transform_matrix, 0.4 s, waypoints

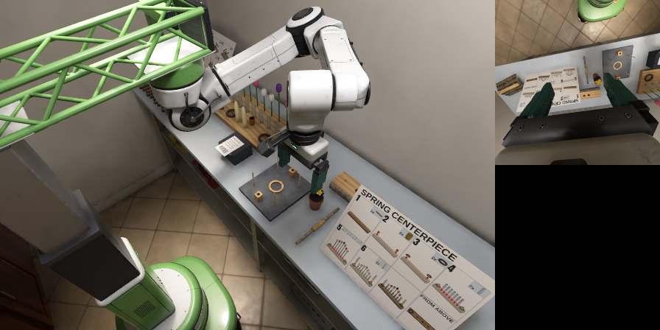R 424 -344 513, 0 0 -100, 0 100 0, 94. Base. Camera 95 -633 1057, 35 55 -76, 79 -61 -8
matrix: -1.000 0.000 -0.001 0.424 0.000 1.000 -0.001 -0.344 0.001 -0.001 -1.000 0.513; gripper: 0.094
base: 0.000 0.000 0.000

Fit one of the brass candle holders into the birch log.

matrix: -1.000 0.000 0.000 0.424 0.000 1.000 0.000 -0.345 0.000 0.000 -1.000 0.512
base: 0.018 0.040 0.000
